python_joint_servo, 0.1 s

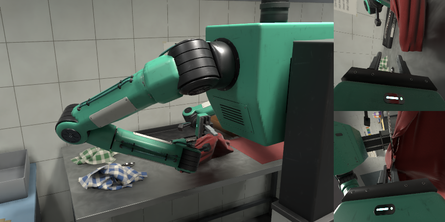R joints 63 22 -97 74 139 -111 -28, 401 -83 129, -98 7 -17, 17 -1 -99, 9. L joints 59 40 -132 133 -47 -92 24, 391 122 112, 92 -28 -26, -27 2 -96, 46. Torso joints 781. Base. Camera -508 642 567, 85 -46 -27, -48 -87 -3
right.servo_j([1.106, 0.378, -1.688, 1.297, 2.420, -1.937, -0.496])
right.gripper.move(0.009)
left.servo_j([1.028, 0.694, -2.302, 2.314, -0.820, -1.613, 0.424])
left.gripper.move(0.046)
torso.move(0.781)
base.move(0.000, 0.000, 0.000)

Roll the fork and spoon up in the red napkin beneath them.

right.servo_j([1.134, 0.420, -1.692, 1.413, 2.340, -1.837, -0.468])
right.gripper.move(0.007)
left.servo_j([1.032, 0.754, -2.187, 2.354, -0.613, -1.512, 0.372])
